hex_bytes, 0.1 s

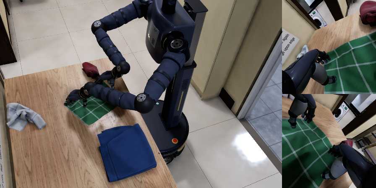R -134 1213 1136, -1 100 0, -92 -1 38, 70, tips 15 4 124, 21 89 125, 4 89 125, -12 90 122, -27 91 108. L -276 1212 1005, -1 100 0, 89 1 -46, 58, tips 15 -10 124, 22 -83 126, 4 -83 125, -13 -84 122, -27 -86 109. Base. Camera 2046, 5 74 67, 100 -6 0

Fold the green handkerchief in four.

80280082880080080045180080080080080080080080080080080080080080080080080082880080080064D800800800800800800800800800800800800800800800800800800
